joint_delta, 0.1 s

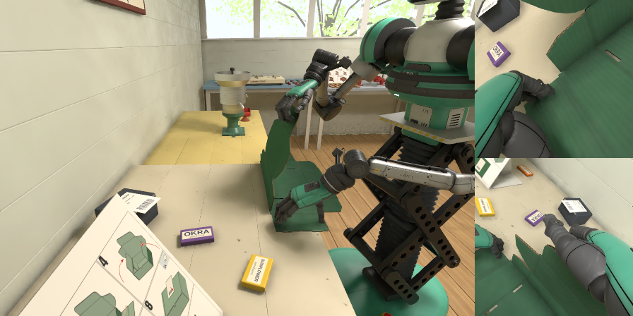R joints 30 23 -33 129 24 -93 41, 432 -36 242, 5 22 -97, 97 21 10, 0, tips 64 96 79, 23 80 104, 5 84 111, -13 78 106, -32 69 91. L joints 14 26 -26 100 28 -58 8, 487 125 16, 0 -11 -99, -93 36 -4, 96, tips 15 12 123, 21 -102 125, 4 -106 125, -12 -107 122, -28 -104 102. Torso joints 307. Base. Camera 797 695 470, -21 -90 -40, -97 23 -1

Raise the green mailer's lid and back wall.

R446520480553504500500500t500501500i500499500m500500500r500500500l500500500 L515488489456510492493500t504496501i501497498m498492500 T499 B500500500
